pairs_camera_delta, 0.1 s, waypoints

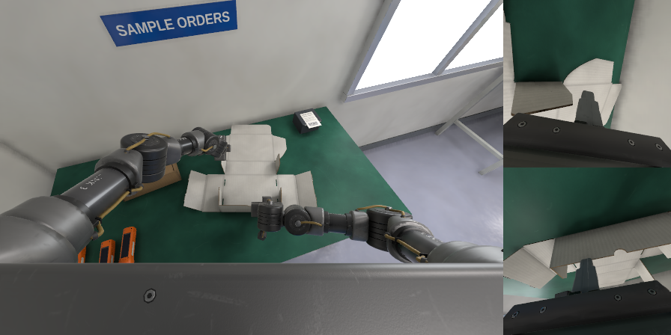R 55 152 786, 0 2 100, -100 0 0, 0. L -138 -90 958, 1 -4 100, 0 -100 -4, 0. Base. Head 0 57. Camera 841, 0 -54 -84

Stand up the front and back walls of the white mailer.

R: position x=+0 y=+3 z=+8 rotation rx=+0.1 ry=+0.2 rz=-0.2 | L: position x=+0 y=-1 z=+2 rotation rx=-0.1 ry=+0.0 rz=+0.0 grip=+1 | base forward=+0 left=+0 turn_left=+0.0 | head pan=+0.1 tilt=+0.0
